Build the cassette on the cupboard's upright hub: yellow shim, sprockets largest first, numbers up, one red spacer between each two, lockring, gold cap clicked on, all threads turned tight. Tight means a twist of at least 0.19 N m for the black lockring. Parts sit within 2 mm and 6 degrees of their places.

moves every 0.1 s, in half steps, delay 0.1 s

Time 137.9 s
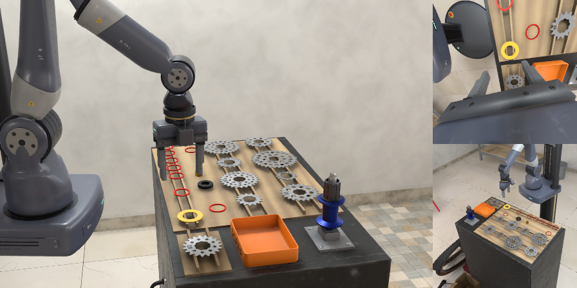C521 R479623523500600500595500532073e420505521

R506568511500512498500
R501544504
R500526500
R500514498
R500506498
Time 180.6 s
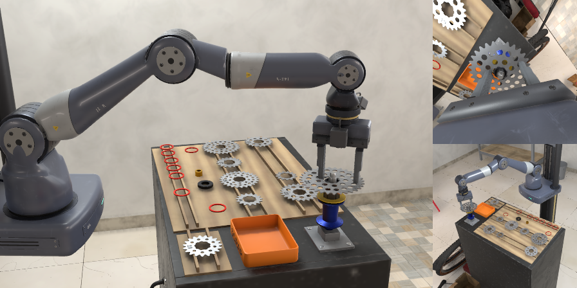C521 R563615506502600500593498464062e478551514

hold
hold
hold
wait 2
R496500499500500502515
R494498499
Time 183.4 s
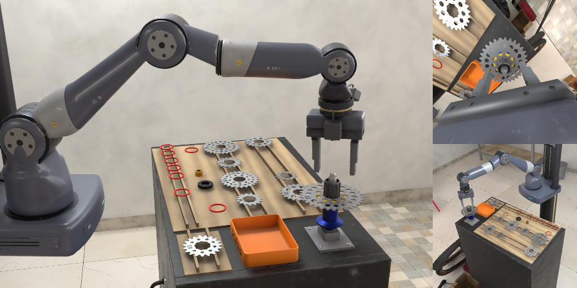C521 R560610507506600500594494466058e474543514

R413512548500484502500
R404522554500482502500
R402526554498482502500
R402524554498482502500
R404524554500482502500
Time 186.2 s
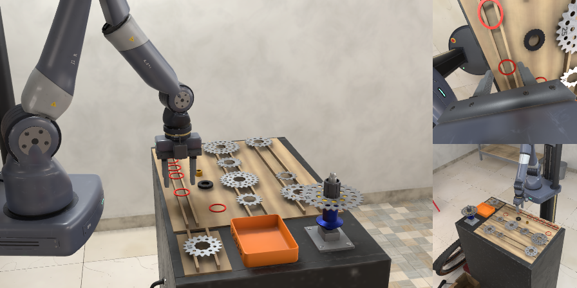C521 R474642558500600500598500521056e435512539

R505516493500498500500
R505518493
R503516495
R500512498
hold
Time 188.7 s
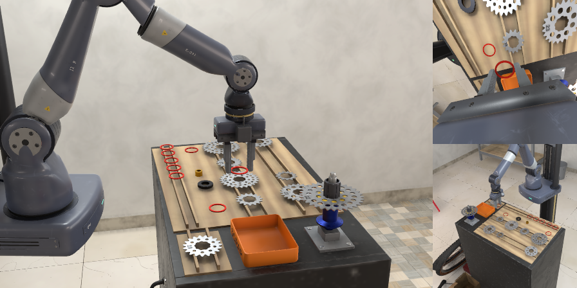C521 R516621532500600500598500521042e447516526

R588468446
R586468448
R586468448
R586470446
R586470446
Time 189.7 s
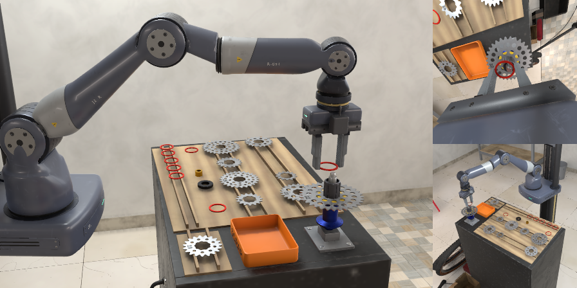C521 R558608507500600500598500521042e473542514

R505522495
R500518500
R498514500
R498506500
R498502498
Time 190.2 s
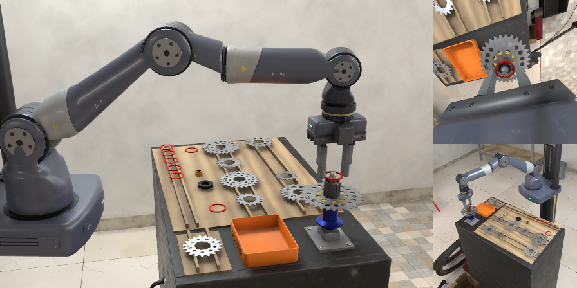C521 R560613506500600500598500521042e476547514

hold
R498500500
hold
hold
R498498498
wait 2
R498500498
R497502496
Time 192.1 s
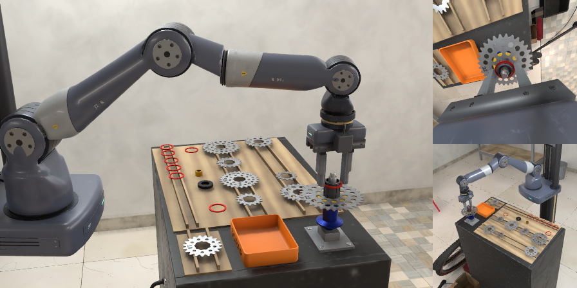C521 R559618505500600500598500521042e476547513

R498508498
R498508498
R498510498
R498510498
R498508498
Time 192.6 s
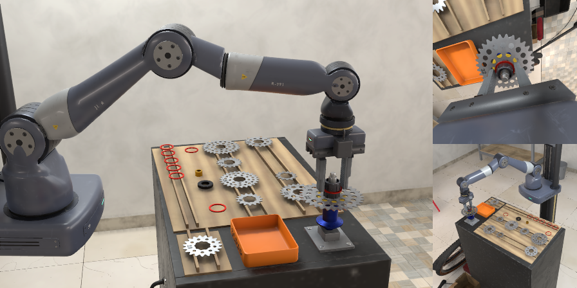C521 R560621505500600500598500521042e477548513

R498508498
R498510498
R498510498
R498506498
hold
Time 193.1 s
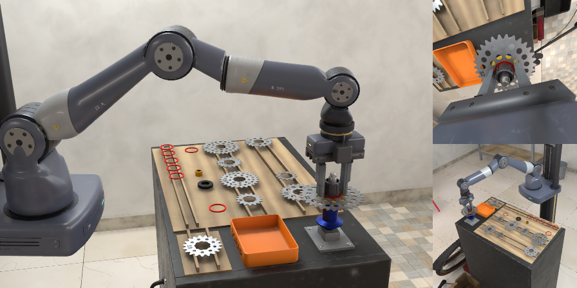C521 R560623505500600500598500521042e477549513

R498500498
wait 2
R498500498498500500514
hold
R498498498500500500500
hold
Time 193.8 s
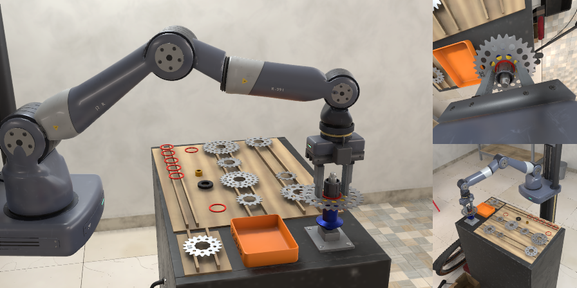C521 R559624505500600499598500521056e477549513

hold
R498498500
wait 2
R498482500
R498464500
R496440501
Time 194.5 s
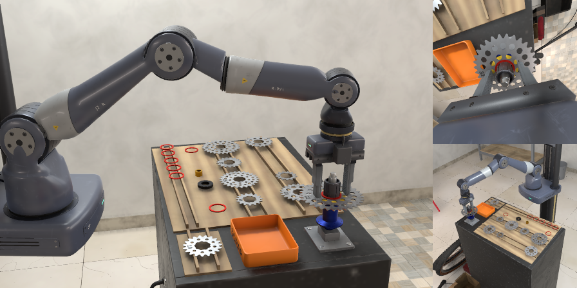C521 R560621505500600500598500521056e477548514

R495426505502500500505
R485440527504504499500
R473468552506506501500
R458494574508508501500
R451510590510510500500
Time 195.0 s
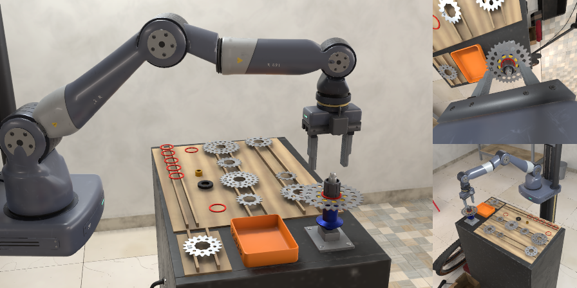C521 R556608513500600503598499518061e471539517

R446516597510512500500
R446516597510512500500
R448516595512510498500
R448516597512510500500
R446516597512510500500
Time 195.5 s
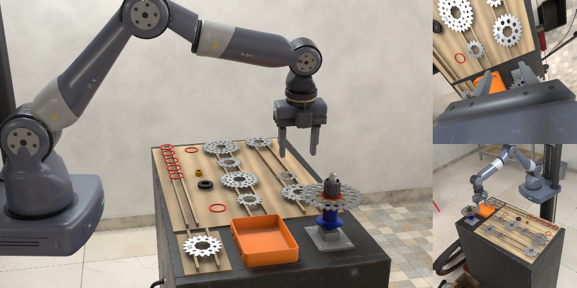C521 R542613540502599513600497508061e461528527

R450514594512510500500
R448514595512512500500
R448516597510512500500
R446516597510510500500
R448514595512510498500
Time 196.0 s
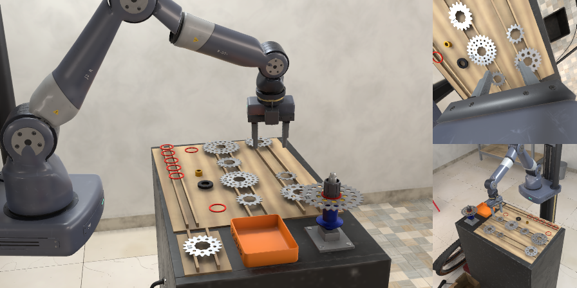C521 R529618566504597522600497497061e454523536

R448516595512510498500
R448516595512510500500
R450516594512510500500
R450516594512512500500
R449514592512512500500
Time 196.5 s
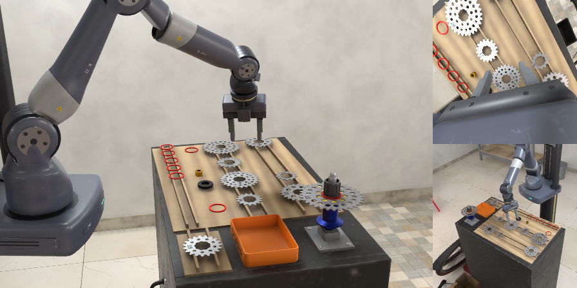C521 R516623593507594532599497487061e448521546

R449514592512510500500
R447516593512510500500
R449516592512510500500
R450516594512510498500
R450516594510510498500
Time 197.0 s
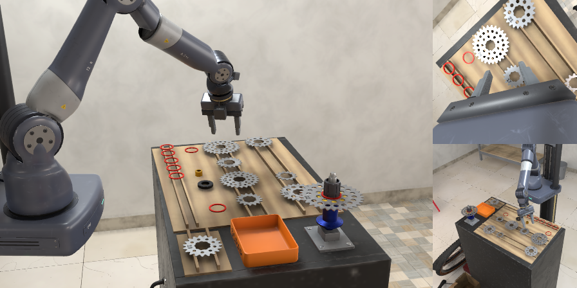C521 R504627617511591540597498478061e444522554

R451522590510510500500
R456528583512510500500
R467540557
R481546532504504499500
R492536512
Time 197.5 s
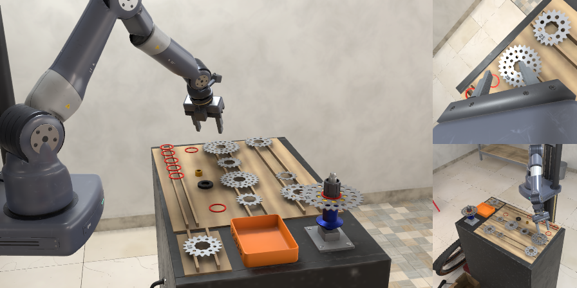C521 R492635640515587547595500469061e441527567

R496522503
R500512498
hold
R500502498
hold
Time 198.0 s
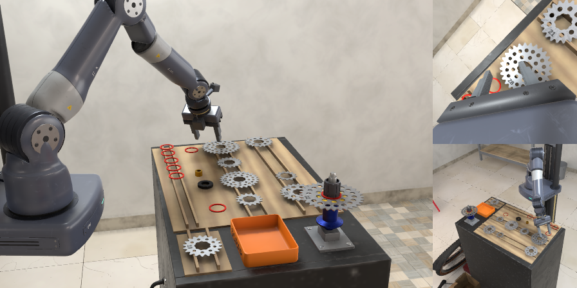C521 R492642641516587547595500468061e443531570

hold
hold
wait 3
R503506493502500500500
R506514491
R505520491
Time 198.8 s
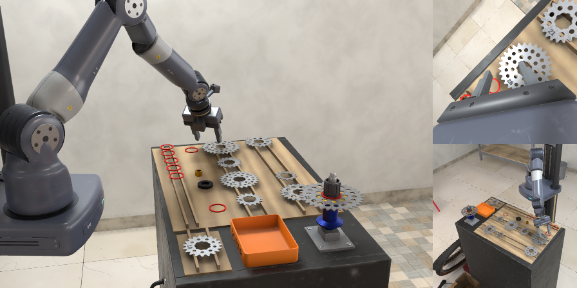C521 R492643641516586548595500469061e443531570

R501520496
R499512496
hold
hold
R498498498500500500472
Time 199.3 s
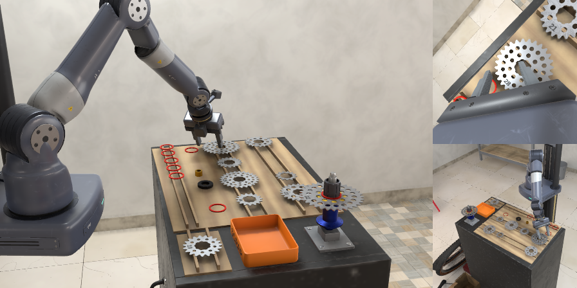C521 R493646640516586548595500468061e445533571

hold
hold
hold
hold
hold
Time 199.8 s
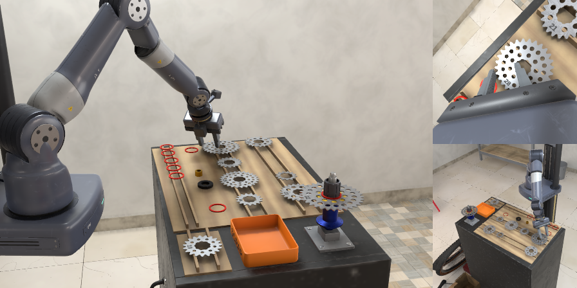C521 R493646640516586548595500468043e445533571

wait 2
R500482498
R501464494
R508442478
R519434458
R531444432
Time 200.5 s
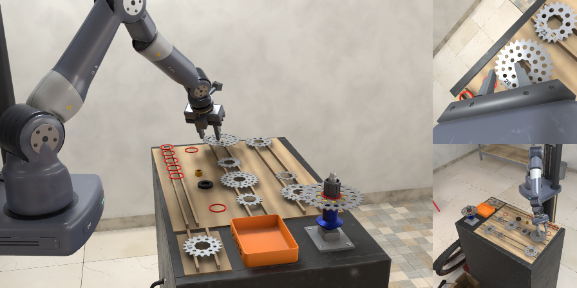C521 R495636636516586548595500468043e442527565

R539462412
R544470403
R543472401500502500500
R543474401
R542474403
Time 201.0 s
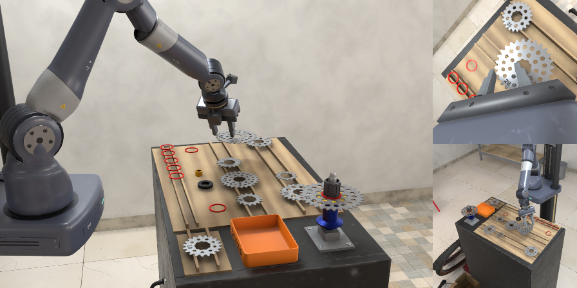C521 R506627610516586548595500468043e444520550

R544474403
R543474401
R543474401
R542474403500502498500
R542474403
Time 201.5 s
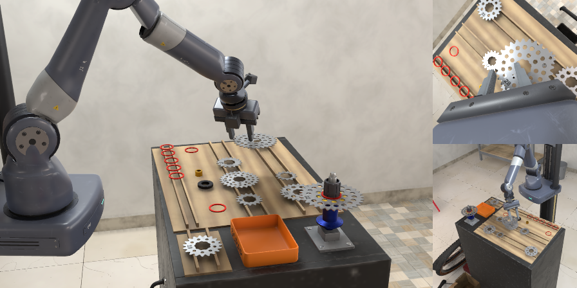C521 R518621584517586548594500467043e446517536

R544474403
R544474403
R543476401
R544476403500502500500
R543476401
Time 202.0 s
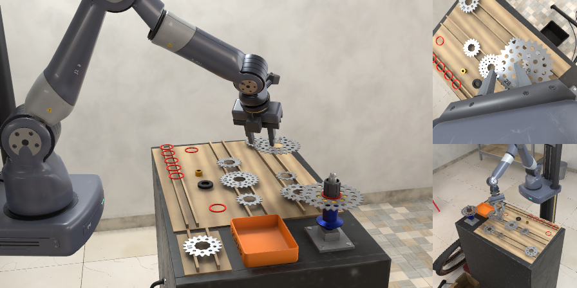C521 R530614557517586548594500466043e449518525

R542476403
R543478401
R544480403
R544480403
R542480403
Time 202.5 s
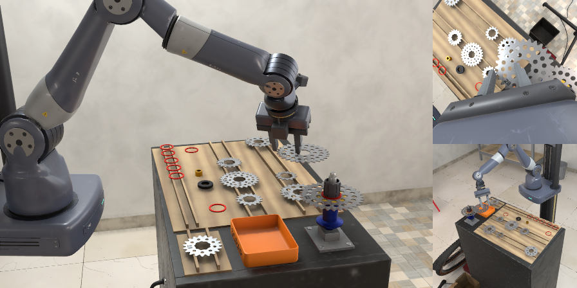C521 R541609531517586547594500466043e456523513

R540482406
R536486416
R527494434
R515508461
R507518482
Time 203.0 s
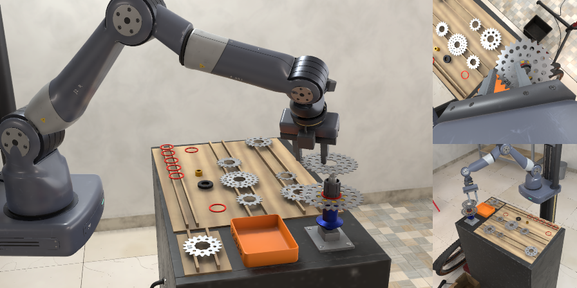C521 R550607511517586547594500466043e462531504

R501518496
R498512500
R498506500
R498502500
hold
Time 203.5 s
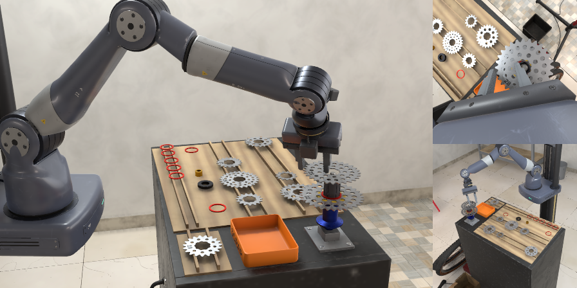C521 R550610510517586547594500466043e464532503

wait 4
R498502498
R496508499500502500500
R496510499
R498508498
R498508498
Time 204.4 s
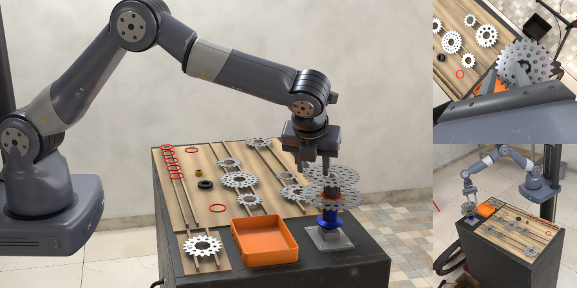C521 R550612510517587547594500465043e464533503

R498508500
hold
R498500500500500500510
R498498498500500500503
R498496498
R498488500494500501500
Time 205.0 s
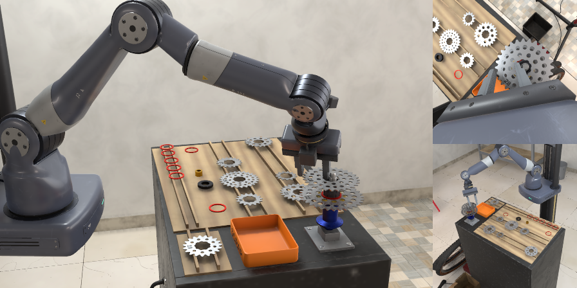C521 R550614510517587547594500465043e464533503

R498478500486500502519
R500468500479500506500
R506466497471500509500
R523470490467500510500
R535480482465500508500
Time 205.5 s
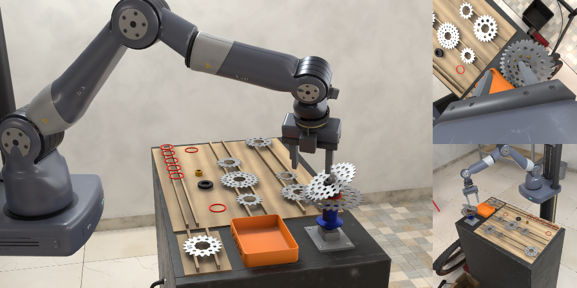C521 R551608510511595531594501465062e465533508

R531504482465500510500
R528508485467500510500
R518516489475500508500
R509524494483498505500
R504524497490498502500
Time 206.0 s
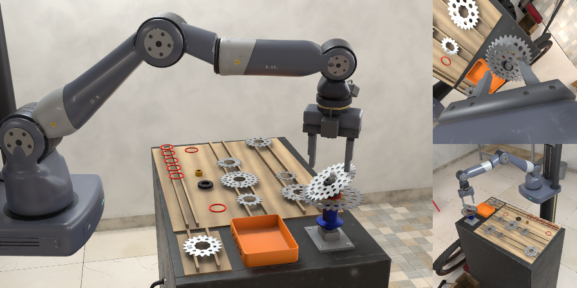C521 R558609506501600505594500465062e473543513

R500522500494500501500
R498518498
R496512499
R496506499
R498502498
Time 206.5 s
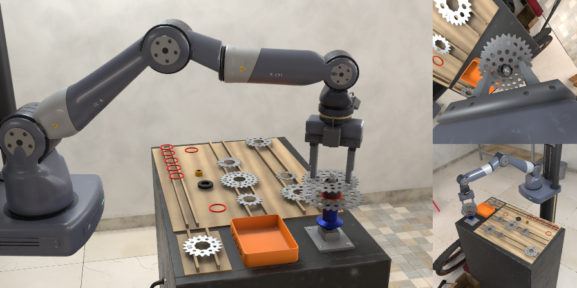C521 R558615506500600500594500465062e475545514

hold
hold
hold
R498506498501500496500
R498508498501500492500
R500510498501498492500
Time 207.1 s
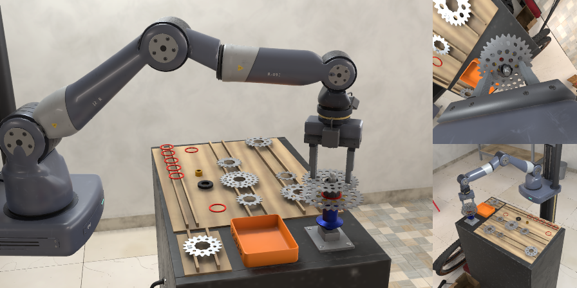C521 R558615506503600500594497465062e475544514

R502512500501496494500
R504512499501494496500
R506512499500494500500
R508512499500496502500
R506510499500496502500
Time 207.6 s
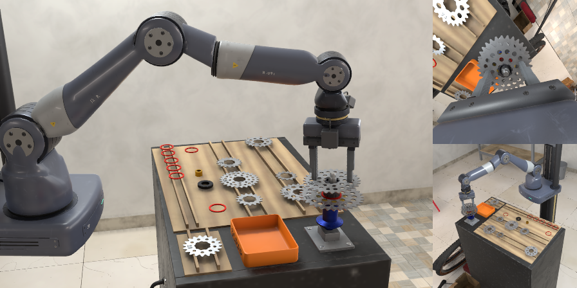C521 R560616506507600500595493469062e474543514

R502504500
hold
hold
hold
hold
R498482498
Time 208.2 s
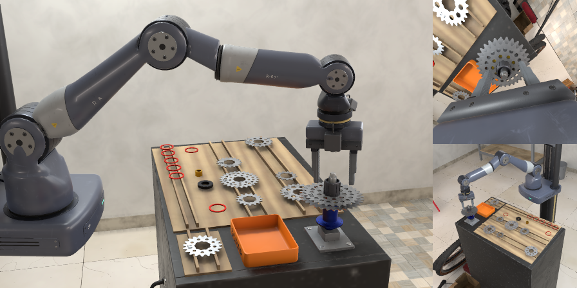C521 R560617506507600500595494470062e474544514

R496466501500500500494
R484460511500498500500
R466466526500494500500
R445484544500490500500
R427506558500488502500
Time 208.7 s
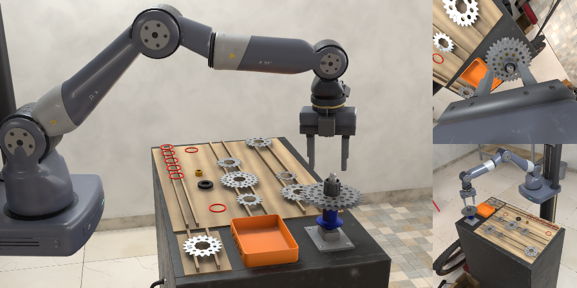C521 R556609510507600500596494473056e470538515

R418518565500488502500
R416520566500488502500
R418518565500488502500
R418520565498488502500
R416520566498486502500
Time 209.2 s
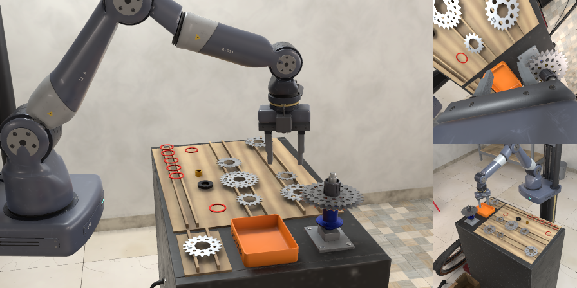C521 R532615530505600500599495486056e454521525

R416518566500486502500
R418518565500488502500
R418520565500488502500
R418520565500488502500
R416520566500488502500
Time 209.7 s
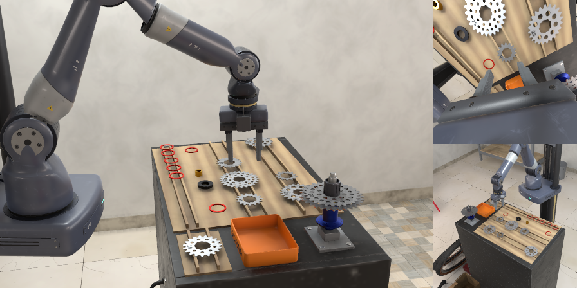C521 R511621548504600500600496498056e442514532

R418520565500486502500
R418520565500486502500
R418518563501488504500
R418518563501488504500
R420520563500488502500
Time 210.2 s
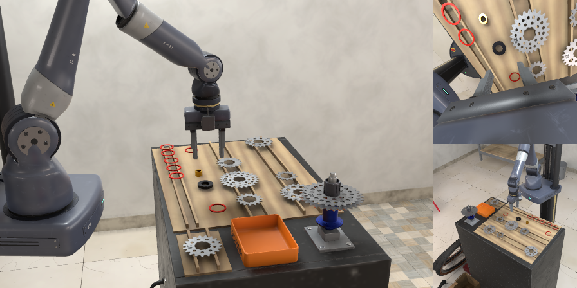C521 R489627567501600500599499510056e433511539

R420522565500488502500
R421528561500488502500
R431536555500488502500
R450544537500492502500
R473546519502496502500
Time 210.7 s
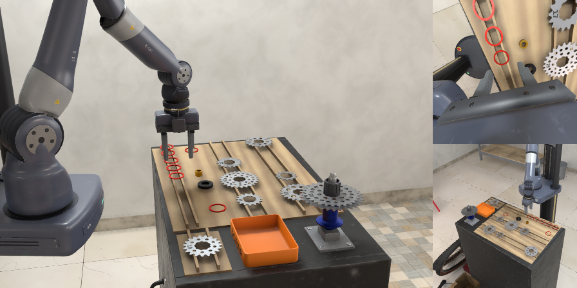C521 R470636582500600499598500520056e430512548

R489536506
R496522501
R498512498500500500500
R500506498
R500502498
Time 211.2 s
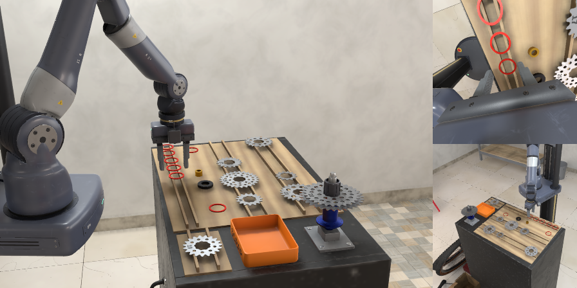C521 R469642584500600500598500521056e433515552

hold
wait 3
R501504496
R505508495
R507514495
R507518495
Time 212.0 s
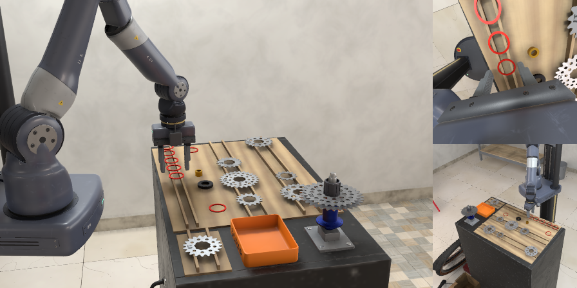C521 R470644583500600500598500521056e434516553

R503518495
R499514496
hold
hold
R500498498500500500476
